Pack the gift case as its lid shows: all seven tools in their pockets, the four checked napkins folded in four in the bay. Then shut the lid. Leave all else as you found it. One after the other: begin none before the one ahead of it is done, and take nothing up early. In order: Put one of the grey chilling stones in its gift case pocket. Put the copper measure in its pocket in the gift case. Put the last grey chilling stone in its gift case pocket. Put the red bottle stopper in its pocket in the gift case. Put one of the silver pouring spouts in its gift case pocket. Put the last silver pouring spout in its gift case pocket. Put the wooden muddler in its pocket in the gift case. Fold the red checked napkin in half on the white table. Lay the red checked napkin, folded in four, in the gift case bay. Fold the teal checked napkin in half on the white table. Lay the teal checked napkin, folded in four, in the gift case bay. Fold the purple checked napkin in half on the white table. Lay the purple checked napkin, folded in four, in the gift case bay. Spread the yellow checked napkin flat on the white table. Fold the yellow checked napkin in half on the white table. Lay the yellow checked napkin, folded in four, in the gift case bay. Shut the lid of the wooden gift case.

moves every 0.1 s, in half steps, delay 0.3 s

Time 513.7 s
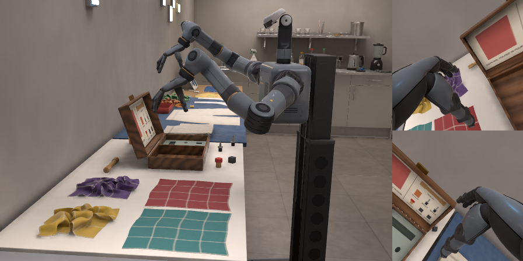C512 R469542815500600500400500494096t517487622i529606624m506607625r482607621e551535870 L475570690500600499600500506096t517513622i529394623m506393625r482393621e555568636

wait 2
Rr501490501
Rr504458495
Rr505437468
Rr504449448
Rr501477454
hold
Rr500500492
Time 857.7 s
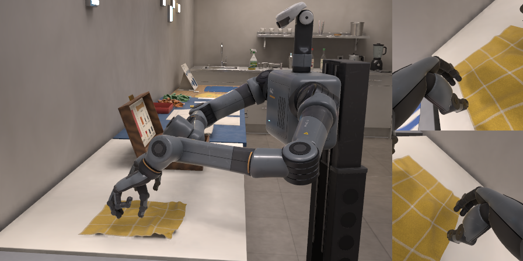C512 R458621608500600500400500507044t516517623i526577624m506577624r487541567e507577694 L454620550500600500599500490043t517483624i526423625m506423625r487460567e566575525

L500500500
R502504502500502500500 L500502500
R508516503e501502506 L502516500500502500500
R513530507500502500500 L504532502
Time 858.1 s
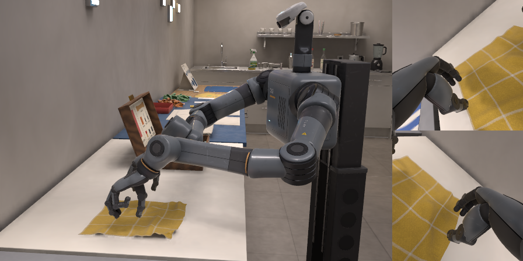C512 R457621608500600500400500507044t516517623i526577624m506577624r487541567e507577694 L453620550500600500600500491043t517483624i526423625m506423625r487460567e565576526

R515536509 L504538502500502500500
R515538507500502500500 L502538500
R509538505 L502538500
R502536502 L502538500
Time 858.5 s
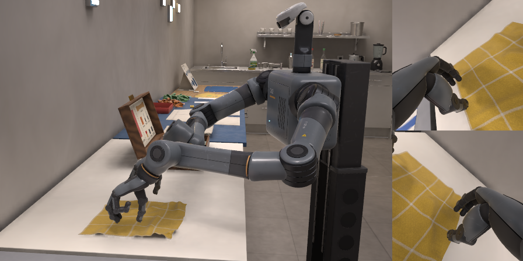C512 R460627610500600500400500508044t516517623i526577624m506577624r487541567e508579695 L453626551500600500599500490043t517483624i526423625m506423625r487460567e565578527

R500522500 L500524500
R500508500
L502504500
hold
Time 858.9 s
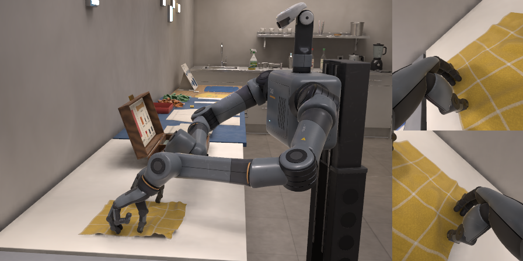C512 R461634610500600500400500509044t516516623i526577624m506577624r487541567e510582695 L453632550500600500599500489043t517483624i526423625m506424624r487460567e566581528

Rt500502500i500498500m500498500 Lt500498500i500502500m500502500
Rt501505500 Lt500493499i500504499m500503499r500500499
R500504500t501516498i499493500m500493499r500500497 Lt501486498i499507499m500506499r500500497
Rt502525494i499489498m500489497 Lt501482497i499508499m500507499
Rt502521495i499489498m500490497r500500497 Lt501489498r500500497
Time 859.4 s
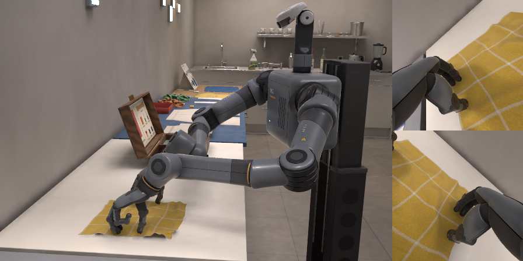C512 R461634610500600500400500509042t516517623i526576624m506576624r487541567e510582695 L453632551500600500599500490042t517482624i526424625m506424624r487460567e566581528

Rt501508498m500494499r500500497 Lt500497500r500500497
Rt499497502i500498500m500498501r500500497 Lt499513502i500495501m500496501r500500503
Rt499493503i500501501m500501502r500500497 Lt499515502i501492501m500494501
Rt499493503r500500497 Li501491501
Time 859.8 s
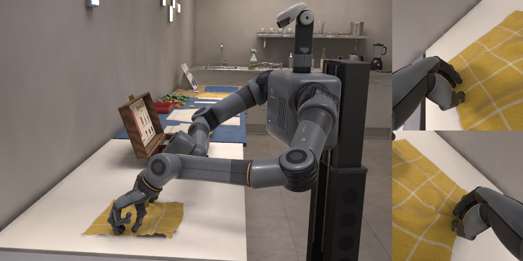C512 R461634610500600500400500509008t518540619i525565623m506565621r487541563e510582695 L453633551500600500599500490018t518466621i525432624m506431623r487460563e566581528

Ri500501501 Li501493501m500496501
Rt500496502m500500501r500501499 Lt500503501i500495501m500497501
Rt500501500i500498500m500498500r500501501 Lt500495501i500503501m500503501
Rt501510497i499493498m500493498 Li500505500m500504500
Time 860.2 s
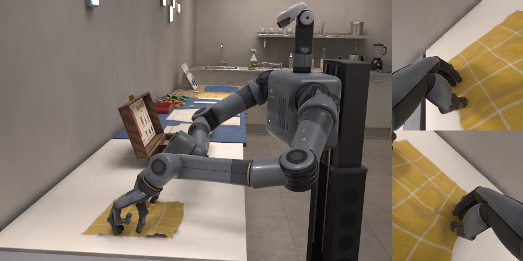C512 R461634610500600500400500509014t517535622i525565624m506565623r487541560e510582695 L453633551500600500599500490036t517479623i526426624m506427624r487460567e566581528

Rt502519493i499489497m500489496r500501500 Lt500494500i499507500m500505500
Rt502518493i499490497r500501498 Lt500494500i499508500m500505500
Ri499493498m500494498 Li499507500m500505500
Rt501508497m500496499r500500498 Lt500495500i499507500m500505500
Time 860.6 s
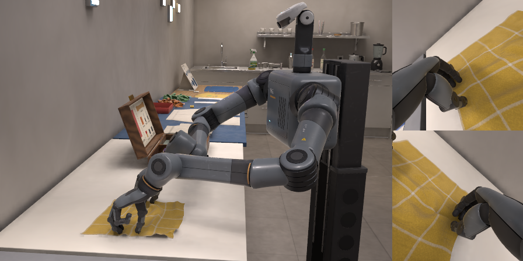C512 R461634610500600500400500509005t518539621i525561623m506561623r487542560e510582695 L453632551500600500599500490032t517476624i526428625m506429625r487460567e566581528

Ri499493498 Lt500495500i499508499m500505500
Rt501508497i499492498m500496499r500500499 Lt500494499i499507499m500505500
Rt501509496i499491498m500496499 Lt500494500i499507500m500505500
Rt502510496m500496499 Lt500494500m500505500
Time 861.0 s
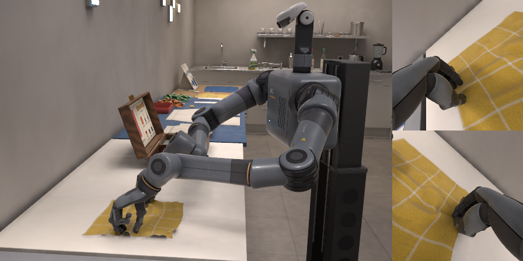C512 R461634610500600500400500509000t518548618i525558622m506554620r487542558e510582695 L453632551500600500599500490019t517471624i525436625m506435625r487460567e566581528

Ri499491497m500496499 Lt500495500i499505500m500505500
Rt502511496i499490497m500496499 Lt500493500i499507500m500505500
Rm500496498 Lt500492499i499507499m500506499
Rt502512495i499489496m500495498 Lt500492499i499506499m500506500
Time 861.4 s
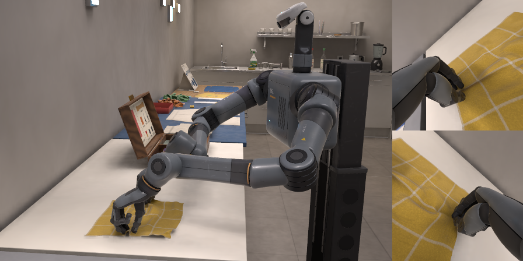C512 R461634610500600500400500509000t518548619i524557623m506552621r486542557e510582695 L453632551500600500599500490008t517467624i524444625m506440625r487460567e566581528

Rt502513494 Lt501492499m500505500
Lt501496499m500505500
Ri499488496m500496499 Lt501494498i500503499
Lt502486495i499507497m500505497r500500499
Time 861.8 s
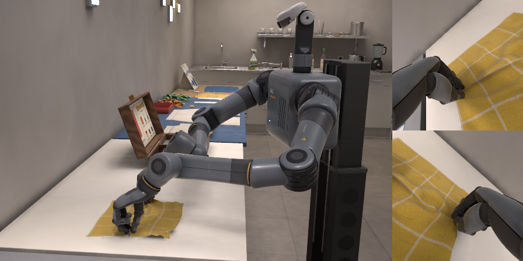C512 R461634610500600500400500509000t517548619i524556624m506550621r486542557e510582695 L453632551500600500599500490000t516463625i524448625m506447625r487460567e566581528

Lt503475491i499512495m500509494r500500497
Rt502513494i499488495m500496498 Lt504467486i499515493m500512492
Rt502514494 Lm500512493r500500497
Lr500500497
Ri499487495m500496498 Lr500500497
